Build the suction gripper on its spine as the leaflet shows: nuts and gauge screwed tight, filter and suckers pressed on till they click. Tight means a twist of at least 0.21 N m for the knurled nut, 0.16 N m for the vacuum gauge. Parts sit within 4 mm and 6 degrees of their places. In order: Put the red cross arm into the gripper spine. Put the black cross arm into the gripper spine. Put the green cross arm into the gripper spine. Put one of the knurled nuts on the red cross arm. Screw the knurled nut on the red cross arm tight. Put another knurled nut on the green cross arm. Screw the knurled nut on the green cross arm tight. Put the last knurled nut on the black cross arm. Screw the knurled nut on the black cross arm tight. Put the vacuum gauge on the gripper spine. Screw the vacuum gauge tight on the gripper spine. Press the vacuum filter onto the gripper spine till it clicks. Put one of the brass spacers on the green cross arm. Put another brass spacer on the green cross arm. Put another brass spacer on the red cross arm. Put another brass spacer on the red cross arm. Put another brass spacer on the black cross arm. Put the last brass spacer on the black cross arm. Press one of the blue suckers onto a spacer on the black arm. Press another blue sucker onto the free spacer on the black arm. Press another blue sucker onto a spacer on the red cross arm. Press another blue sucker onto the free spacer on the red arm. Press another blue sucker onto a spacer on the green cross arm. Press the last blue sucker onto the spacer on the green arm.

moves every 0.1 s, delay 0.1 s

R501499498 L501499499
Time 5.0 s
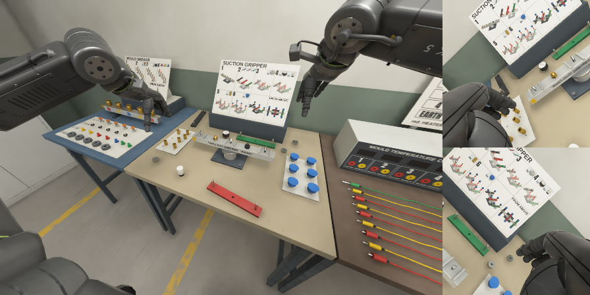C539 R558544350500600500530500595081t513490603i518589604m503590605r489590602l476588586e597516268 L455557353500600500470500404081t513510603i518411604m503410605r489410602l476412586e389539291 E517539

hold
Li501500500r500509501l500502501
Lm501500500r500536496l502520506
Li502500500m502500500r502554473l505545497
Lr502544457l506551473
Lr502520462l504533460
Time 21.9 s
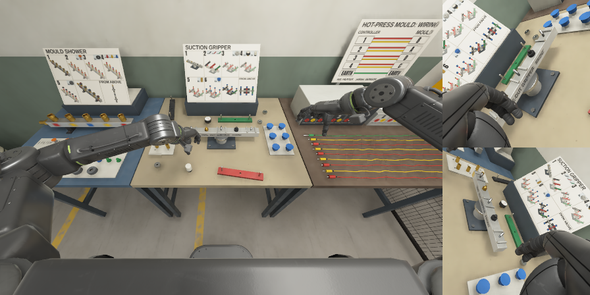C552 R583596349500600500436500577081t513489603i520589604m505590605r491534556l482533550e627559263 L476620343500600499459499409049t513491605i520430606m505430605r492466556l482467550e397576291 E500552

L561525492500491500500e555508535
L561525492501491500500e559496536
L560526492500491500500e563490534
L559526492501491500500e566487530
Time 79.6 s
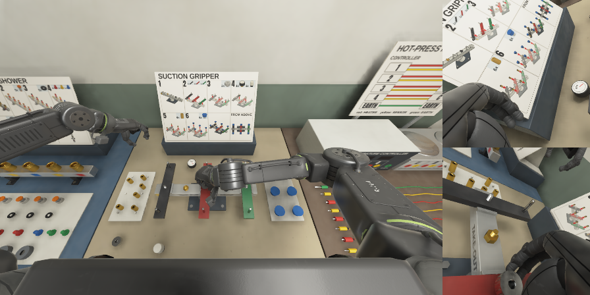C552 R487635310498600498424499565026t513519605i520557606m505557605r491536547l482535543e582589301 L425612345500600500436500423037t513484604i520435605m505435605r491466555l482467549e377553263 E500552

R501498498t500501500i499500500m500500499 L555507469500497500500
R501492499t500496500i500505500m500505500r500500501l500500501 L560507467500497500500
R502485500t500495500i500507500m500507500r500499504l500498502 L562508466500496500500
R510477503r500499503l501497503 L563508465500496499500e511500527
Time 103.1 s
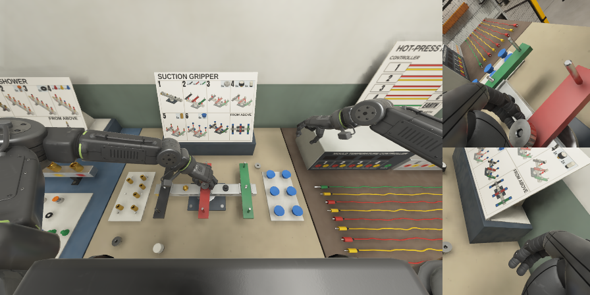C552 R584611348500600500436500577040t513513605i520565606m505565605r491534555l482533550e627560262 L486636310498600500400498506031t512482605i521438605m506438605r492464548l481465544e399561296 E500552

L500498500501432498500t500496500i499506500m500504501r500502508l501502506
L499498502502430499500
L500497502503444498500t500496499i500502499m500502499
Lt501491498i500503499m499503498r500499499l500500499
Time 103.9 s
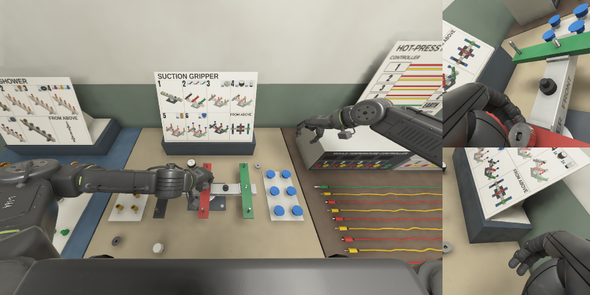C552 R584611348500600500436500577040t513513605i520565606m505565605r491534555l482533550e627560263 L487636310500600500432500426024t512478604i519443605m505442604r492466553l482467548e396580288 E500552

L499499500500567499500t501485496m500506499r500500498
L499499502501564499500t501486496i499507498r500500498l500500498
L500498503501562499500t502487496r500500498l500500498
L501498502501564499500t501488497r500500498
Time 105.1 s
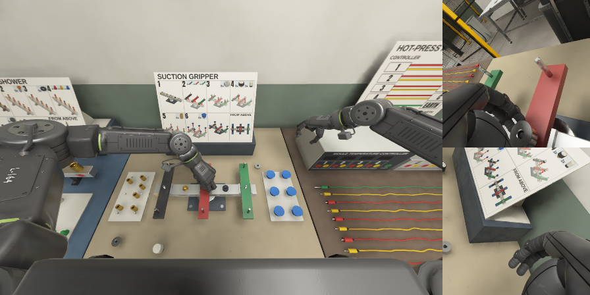C552 R584611348500600500436500577040t513513605i520565606m505565605r491534555l482533550e627560262 L487636310499600501415499553027t515480605i520440605m504441605r492466550l482467545e404564300 E500552

L500499496499437498500e473517473
L501499496500436498500t500502500r500500501l500500501e478539470
L500499499501433499500t498498500i500503500m501503500r500500506l500500505
L500498501502430499500i500504500m501504500
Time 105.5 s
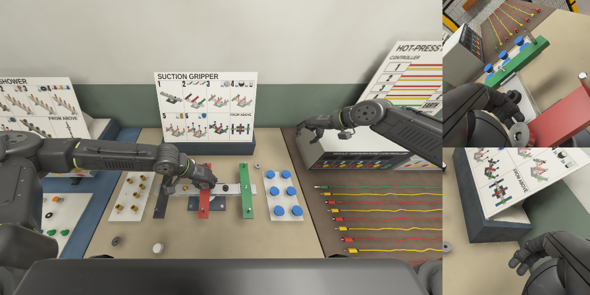C552 R584611348500600499436500577040t513513605i520565606m505565605r491534555l482533550e627560262 L486636309498600499402498482030t515481605i520438605m504439605r492466550l482467545e395567292 E500552

L500497503503433498500i500504500m501501500
L500497502503452498500t499497499i499500500m500502499
L499498502502479498500t501490497i499502499m500504498r500500498l500500499
L499500500501515500500t501484496i499505499m499507498l501500498e494488500
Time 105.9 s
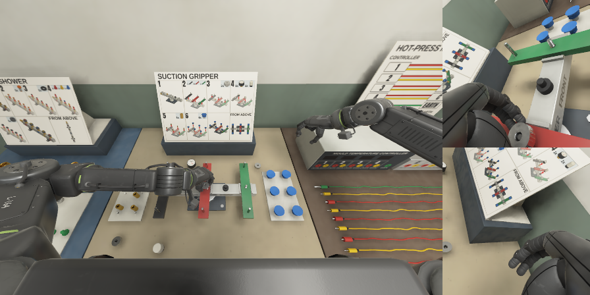C552 R584611348500600500436500577040t513513605i520565606m505565605r491534555l482533550e627560262 L487636310500600499438499421026t513480605i520441605m506440605r492466556l482467550e397583288 E500552

L499500499501544501500t502483495r500500497
L499500499501561501500i500505499m500507498l501500498
L499499500500567500500t500484496i500506499r500500498l500500498
L499499501500566499500t500486496r500500498l500500498e513448528
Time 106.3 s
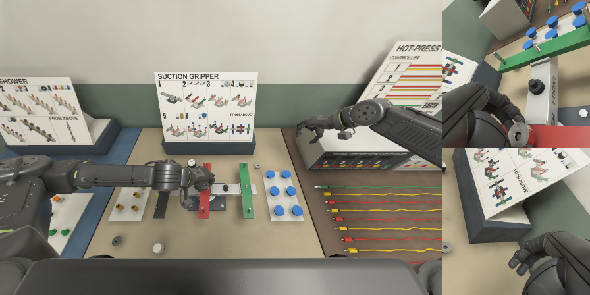C552 R584611348500600500436500577040t513513605i520565606m505565605r491534555l482533550e627560263 L487636310499600500416499446023t513477604i519442605m505441605r492466553l483467548e394576288 E500552

L499499503501562499500m500508498r499500498l500500498
L499499503501562499500t501487497i499504499m500507498r499500498
L500498502500565499500t500488497r500500498l500500498
L501498500499569499500t498490498m500506499r500499498e537510526
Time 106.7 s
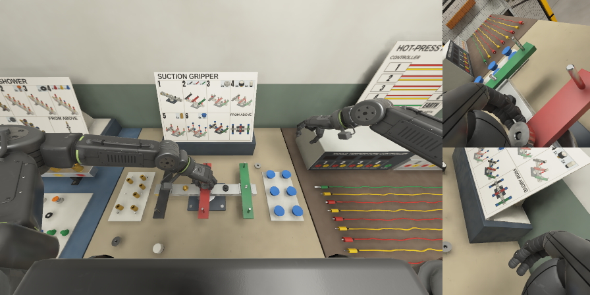C552 R584611348500600500436500577040t513513605i520565606m505565605r491534555l482533550e627560262 L486636310499600501401499517023t515477604i520442605m505442605r492466550l482467545e399563296 E500552

L501499500499568499500t497492498i500504499m500505499e542505528
L501499500499535499500t499496499i500502499m500502499r499500500
L501499499499491500500t500500499i500499500m500500499r500501501l500500501e497494499
L500499499500454500500t500501500i500499500m500499500
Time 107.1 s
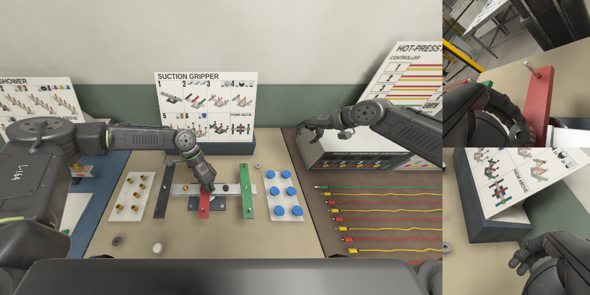C552 R584611348500600499436500577040t513513605i520565606m505565605r491534555l482533550e627560262 L487636310501600501436500577024t515478604i520441605m505441605r492466549l482467544e410565304 E500552

L498499498500437500500t499501500i500498500m500498500e469483480
L498499498500435499500t499501500i500498500m500497500
L499499497499439499500t500501500m500498500e475498480
L501498496499442498500e476526474
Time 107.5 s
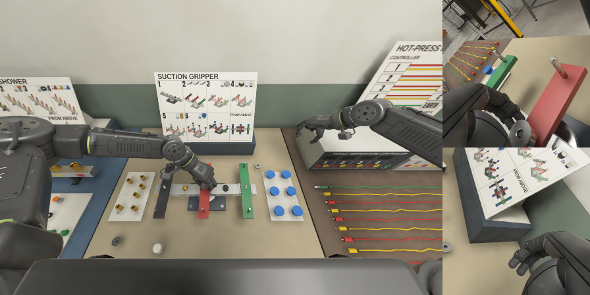C552 R584611348500600500436500577040t513513605i520565606m505565605r491534555l482533550e627560262 L486636311499600501404498528028t515480604i520439605m505439605r492467550l482467545e402560299 E500552

L501499497500439498500t500502500r500500501l500500501
L500499499501434499500t498500500i500504500m500503500r500499506l500500505
L499499502502430499500t498500500m500504500
L499498503503437498500t498500500i500504500
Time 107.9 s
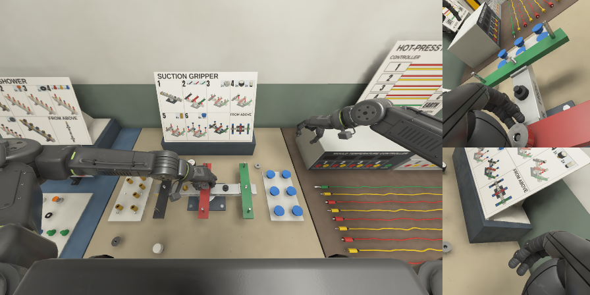C552 R584610348500600499436500577040t513513605i520565606m505565605r491534555l482533550e627560262 L487636309499600498408498461030t515481604i520439605m505439605r492467551l482467546e394571290 E500552

L499498502503457498500t499496500i499500500m500501500r500500501
L499498501502486499500t500490498i499502499m500503499r500500498l501500499
L499500500501521501500t501484496i499504499m500505498l501500498e493484501
L499500499501548501500t502484496i500505499r500500497
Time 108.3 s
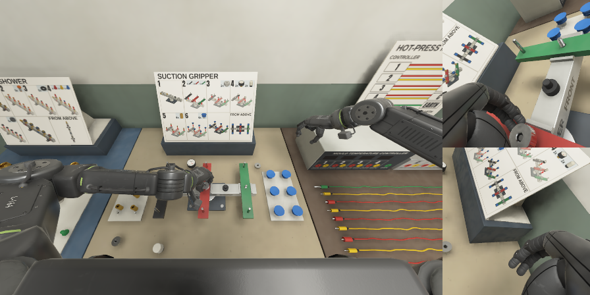C552 R584611348500600500436500577040t513513605i520565606m505565605r491534555l482533550e627560262 L487636310501600500442501419026t512480604i519442605m505441605r492466555l482467549e397583288 E500552

L499500499500564501500t501484496i500507499m500507498l500500498
L499499500500567500500r500500498l500500498
L499499502500564499500m500509498r500500498
L499498503501560499500t501487497m500508498r500500498l500500498
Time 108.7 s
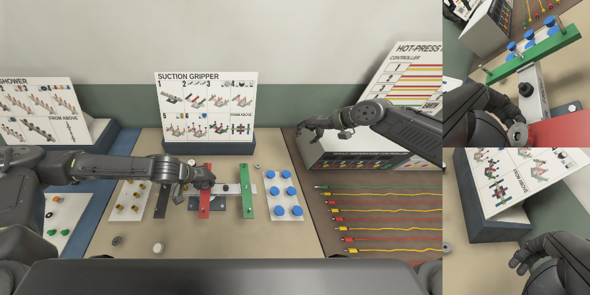C552 R584611348500600500436500577040t513513605i520565606m505565605r491534555l482533550e627560262 L487636309499600499405499468023t513477604i520443605m505441605r492466552l482467547e395570291 E500552

L499498503501561499500t501488497i499505499m500506499r500500498
L500498501500565499500t499490498i499504499m500505499r500500498l500499498e529504523
L501499500499569499500t497492498i499504499m500504499r500500498
L501499500499566499500t497495499i499503499m500503499
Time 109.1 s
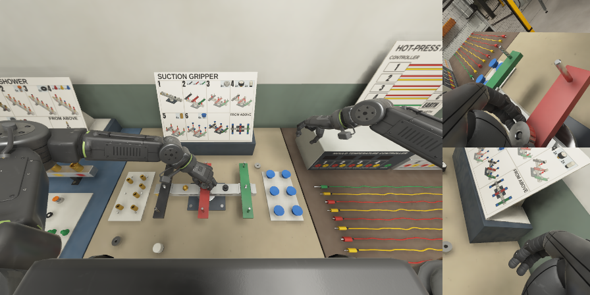C552 R584611348500600500436500577040t513513605i520565606m505565605r491534555l482533550e627560263 L486636310499600501407498536023t515477604i520442605m505441605r492466549l482466545e401563299 E500552

L501499500499531499500t499498500i500501500m500501500r500499500e519505512
L501499499499487499500t501500500i501500500m500499500r500500501l500501501
L500499499500452500500t500501500i500499500e472489483
L498499498500437500500t500501500i500498500m500498500
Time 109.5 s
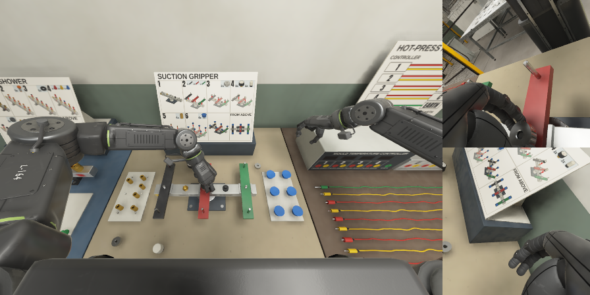C552 R584611348500600499436500577040t513513605i520565606m505565605r491534555l482533550e627560262 L486636310500600501431500572025t515479605i521441606m505441605r492466549l482466544e408565303 E500552

L498499498500435499500t500502500i499498500m500497500
L500499497499438498500i500498500e473504477
L501498497500439498500e475529472
L501499497500437498500t500502500m500501500r500500501l500500501
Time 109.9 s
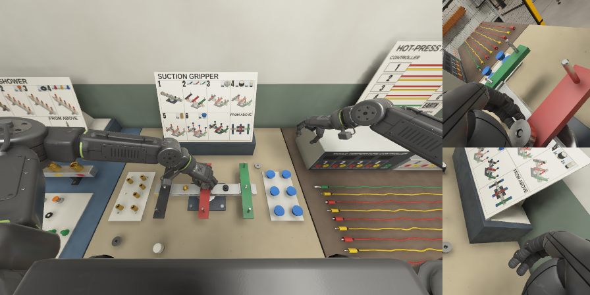C552 R584611348500600500436500577040t513513605i520565606m505565605r491534555l482533550e627560262 L486636310498600501400498509030t515481605i520438606m505438605r492466549l482467545e399561297 E500552

L500499500501433499500t498497500i500505500m500505500r500500506l500500505
L499498502502430499500
L500497502503440498500t498496499i499502499m500501499
L500497502503461498500t500492498i499502499m500502499r499500500l501500500
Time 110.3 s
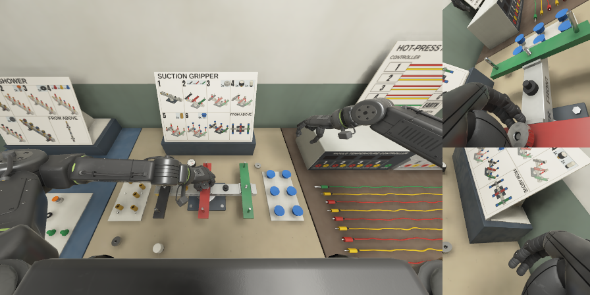C552 R584610348500600500436500577040t513513605i520565606m505565605r491534555l482533550e627560262 L487636309499600498420498440026t514480605i520441606m506440606r492466554l482467549e395576289 E500552

Lt501488497i499504499m500504498r500500497l501500498
Lt502485496i499505499m500505498
L499500500t502484496l500500498
Lt502483496i499506499m499505499r500500498l500500498
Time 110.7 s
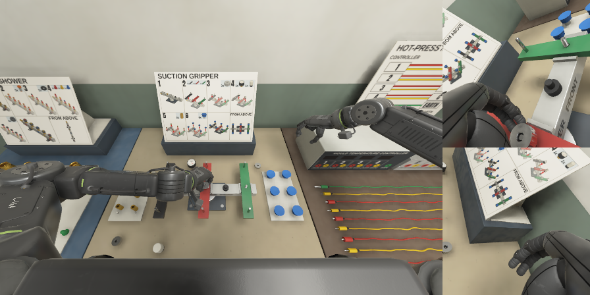C552 R584610348500600500436500577040t513513605i520565606m505565605r491534555l482533550e627560263 L487635310502600500445501417024t512479604i520443605m506442604r492466553l482467548e397584288 E500552

L499500500500504501500t502484496r500500498
L499500500500522501500r500500498l500500498e492481501
L499501500500544502500t502487496i500504499m500503499r500500498
L499501499500561502500t501489497i500503499m501502499r500500498l500499498
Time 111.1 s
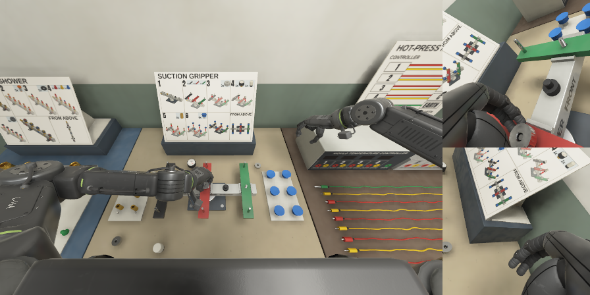C552 R584610348500600500436500577040t513513605i520565606m505565605r491534555l482533550e627560263 L487636310501600500439501420023t512479605i519443605m505443604r492466551l482467546e397582288 E500552

L499500500500567500500t501491498i500502499m501502500
L499499500500565499500i500503499r499499499e512445527
L499499502501561499500t502489498i499505499m500506499l500499499
L499498503501560499500t501488497i499505499m500507498r500499499
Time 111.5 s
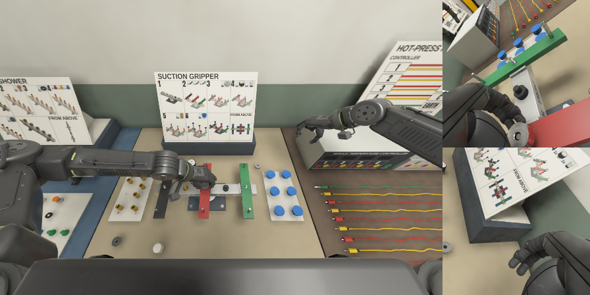C552 R584611348500600499436500577040t513513605i520565606m505565605r491534555l482533550e627560262 L487636309499600499402499480024t512478604i520442605m505440605r492466549l482466544e396567292 E500552

L500498502500564499500r500499499
L501498501499568499500t497490497m500506498
L501498501499570499500t497491498m500505498e542512527
L501498500499543499500t498496499i500503499m500503499
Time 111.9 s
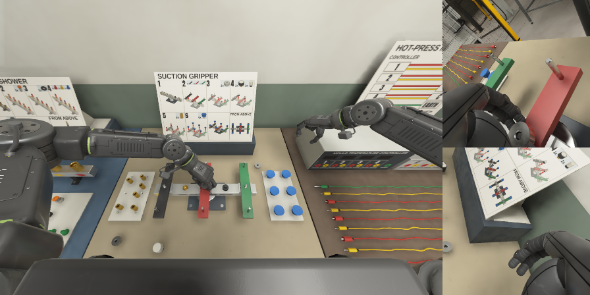C552 R584610348500600500436500577040t513513605i520565606m505565605r491534555l482533550e627560263 L486636310499600501413499549023t515477604i520442605m505441605r492465548l482465543e403563300 E500552

L501498499499500499500t501500500i501500500m500501500
L501499499500460500500t500501500i500499500m500499500e478494486
L499499499500439500500t499501500i499498500m500498500
L498500498500435500500t499501500i499498500m500497500
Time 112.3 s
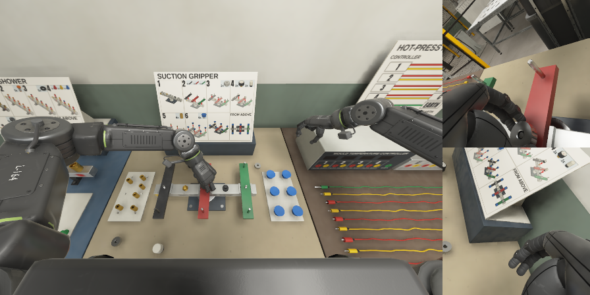C552 R584611348500600499436500577040t513513605i520565606m505565605r491534555l482533550e627560262 L486636310500600501424499564026t516479605i521441605m505441605r492465548l482465543e406564302 E500552

L499499497500438498500t500502500i500498500e474496479
L501498496500440498500m500499500e475520474
L502498497500438498500t500501500i500499500e478543470
L500499499501434499500t498498500i500503500m500504500r500501508l501502507
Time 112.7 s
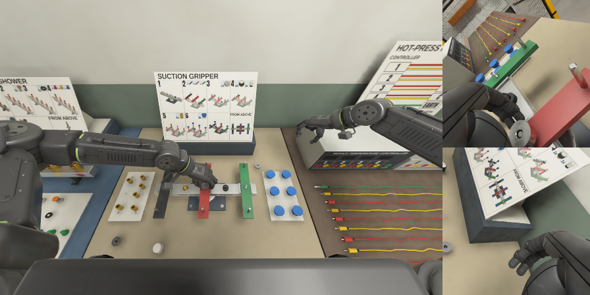C552 R584611348500600500436500577040t513513605i520565606m505565605r491534555l482533550e627560262 L486636310499600500400499498030t515481605i520438605m505438605r492465548l482465543e397563295 E500552

L499499501502430499500i500505500m500505500
L499498502502435498500e511546491
L500497503503454498500t500496499i499500500m500502499
L499498502502482499500t500490498i499502499m500504498r500500498l500500499
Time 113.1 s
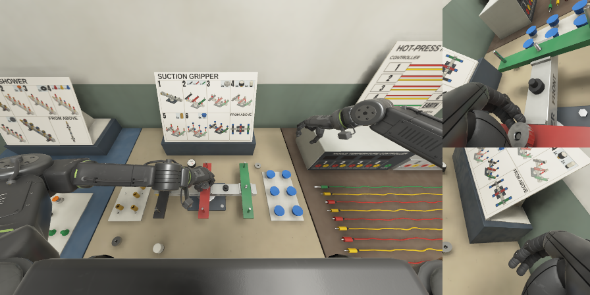C552 R584611348500600500436500577040t513513605i520565606m505565605r491534555l482533550e627560262 L487636310499600499428499430026t513479605i520441605m506440606r492466555l483467550e396579288 E500552

L499500500502518500500t501484496i499505499m499506498l500500498
L499500499501546501500i500505499m499506498
L499500499500563501500t502484495i500505499m500507498r500500498l501500498e492453511
L499499500500568500500t501486496r500500498l501500498
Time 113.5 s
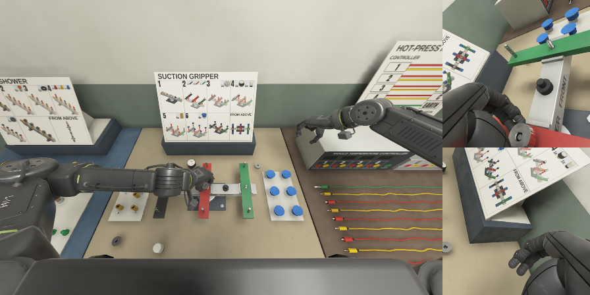C552 R584611348500600500436500577040t513513605i520565606m505565605r491534555l482533550e627560263 L487636310500600500426500432023t513478604i519443605m505442605r492466553l482467548e395579288 E500552

L499499502500565499500t501488497r500500498
L499499503501562499500t500489497r500500498l500500498
L500498503501562499500i499504499m500507498r500500498l500500498
L500498501501566499500t498490497r500500498
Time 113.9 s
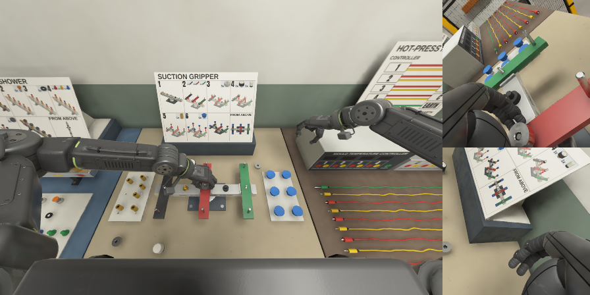C552 R584611348500600499436500577040t513513605i520565606m505565605r491534555l482533550e627560262 L486636309499600500400499501023t514477604i520443605m505442605r492466551l483467546e397563295 E500552

L501498500499569499500m500506498r500500498l500500498
L501498500499566499500t497492498i500504499m500505499e540509526
L501498500499531499500t499497500i500502500m500502500r500499500l500499500
L501499499500488499500t500501500i500499500m500499500r500500501l500500501
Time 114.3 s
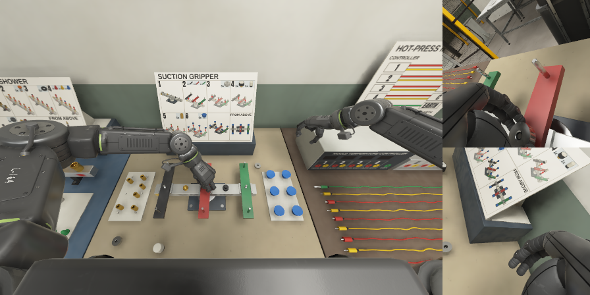C552 R584611348500600500436500577040t513513605i520565606m505565605r491534555l482533550e627560262 L486636310500600501428499569023t515477604i520442605m505442605r492466549l482467544e408566302 E500552

L500499499500452500500t499501500e472493482
L498500499500436500500t499501500i500498500m500498500
L498499499500434499500t500501500i500498500m500497500
L500499497499437498500m500498500e473506476
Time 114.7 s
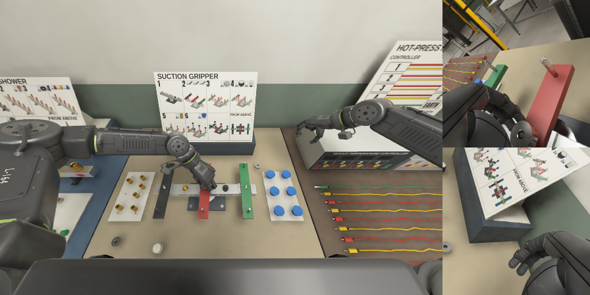C552 R584611348500600500436500577040t513513605i520565606m505565605r491534555l482533550e627560262 L486636310499600501410498544027t515480605i520440605m505440605r492466550l482467545e403564299 E500552

L501498496499438498500i500499500e476531471
L501499497500436498500t498500500r500500502l500500502e482547470
L500499500501431499500i500504500m500505500r500500506l500500505
L499498502502429499500t498500500
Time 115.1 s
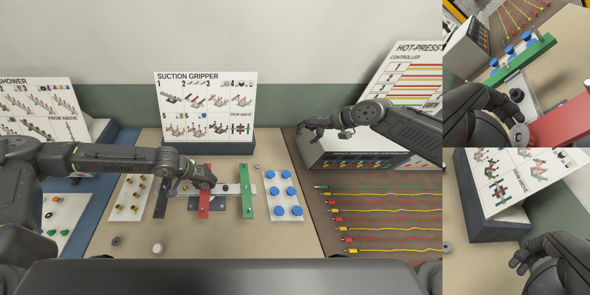C552 R584611348500600499436500577040t513513605i520565606m505565605r491534555l482533550e627560262 L487636309499600499404498473030t515481605i520438605m505438605r492466550l482467545e395569291 E500552

L499497502503442498500t499500500i500502500m500501500
L499497502503464498500t500495499m500501499
L499499501502498500500t500488497i499502499m500504498r500500498l500500498
L499501500501531501500t501483495i499506498m500507497e491478502
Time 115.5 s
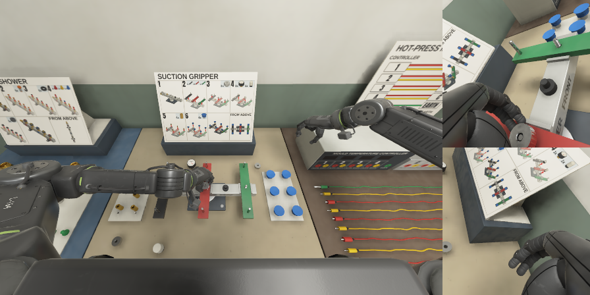C552 R584611348500600500436500577040t513513605i520565606m505565605r491534555l482533550e627560262 L487636310501600500441500419027t513480605i520441605m505441605r492466555l482467550e396583287 E500552

L499501499501554501500r500500497l501500498
L499500500500566500500t501484496r500500498l501499498
L499499500500567500500t499485496i500505499m500507498r500500498
L499498502500564499500t498487496i499506499r500500498l500500498e517452529
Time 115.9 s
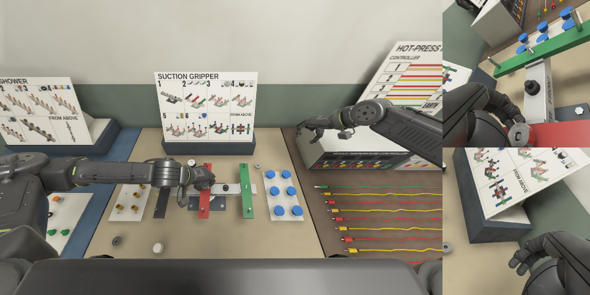C552 R584611348500600500436500577040t513513605i520565606m505565605r492534555l482533550e627560263 L487636309499600500411499455022t515477604i520442604m505441604r492466553l483467547e394574289 E500552

L499498503501562499500m500508498r500500498l500500498
L500498503501564499500t494488497r500500498
L501498503500568499500
L501498502499570499500t488489497r499499498l500500498e540511527
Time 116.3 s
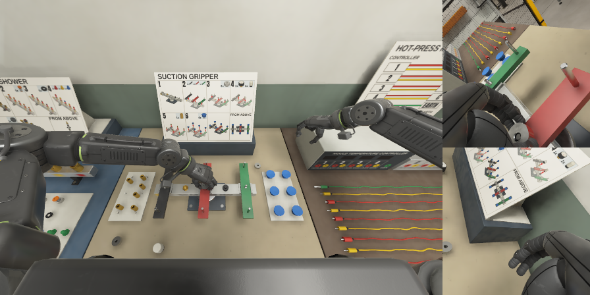C552 R584611348500600500436500577040t513513605i520565606m505565605r491534555l482533550e627560263 L486636310498600501403498525020t521475603i519442605m505442604r492466550l482466545e400563298 E500552

L501498501498556498500t495493498i500504499m501504499r500500499l500500499e537504524
L501498500499517499500t499499500i500501500m501501500r500500501l500500501
L501498500500477499500t499501500i500499500m500499500l500500501e489491494
L500499499500451500500t498502500i500499500m500498500
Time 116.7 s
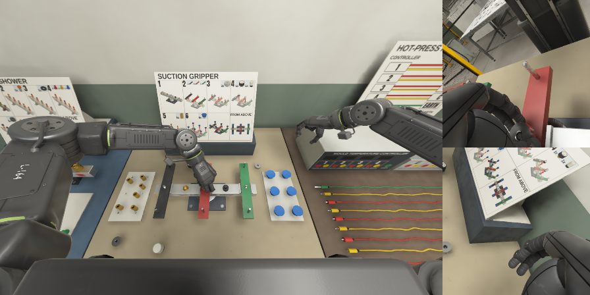C552 R584611348500600499436500577040t513513605i520565606m505565605r491534555l482533550e627560262 L486636310500600500436500576021t523475604i519442605m505442605r492466549l482466544e410565304 E500552

L499499499500442499500t497502500i500498500m500498500
L499499499500441499500t498502500i500498500m500497500
L500498498500446498500t499502500i500497500e480493484
L501498498500463498500
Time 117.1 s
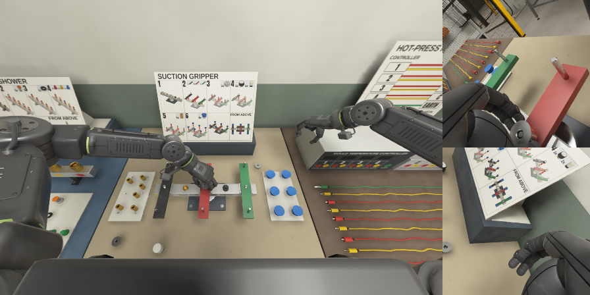C552 R584611348500600500436500577040t513513605i520565606m505565605r491534555l482533550e627560262 L486636310499600501404499527027t520479604i520439605m505439605r492466550l482466545e401560299 E500552

hold
Li500501500
hold
hold
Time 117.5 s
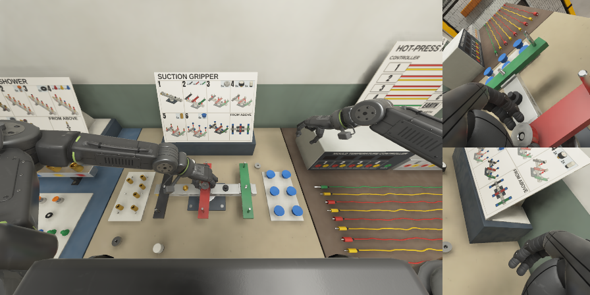C552 R584611348500600500436500577040t513513605i520565606m505565605r491534555l482533550e627560262 L487636310500600501400500495030t520480604i520437605m505438605r492466550l482466545e398560296 E500552

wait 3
L499500498
hold
hold
Lt498502500r500500501l500500501
Lt493502500r500500505l500501505
Lt493497500i500504500m501504500
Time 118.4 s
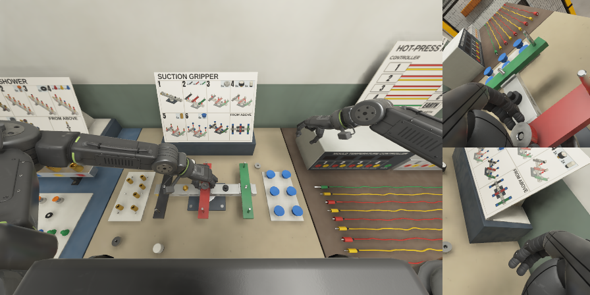C552 R584611348500600500436500577040t513513605i520565606m505565605r491534555l482533550e627560262 L487636310500600501400500495031t519481604i520438605m505438605r492466551l482466545e398561296 E500552

hold
L500500499500501500500i500504500m500504500
L500500499500502500500t499502500m500504500
L500500499500504500500i500499500m500504500
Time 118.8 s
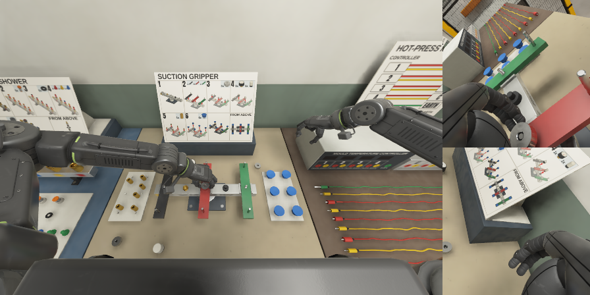C552 R584611348500600500436500577040t513513605i520565606m505565605r491534555l482533550e627560262 L487636310500600501400500495026t513480604i520441605m505442605r492466555l482467550e398561296 E500552

L499499499500505500500t499500500i500499500m500499500
L499500499500507500500t501486497i500506499m500505498r500500499
L499500499500509500500t502477493i499511497m499509496r500500497l501500498
L499500498500511500500t501486497i499507499m500506498
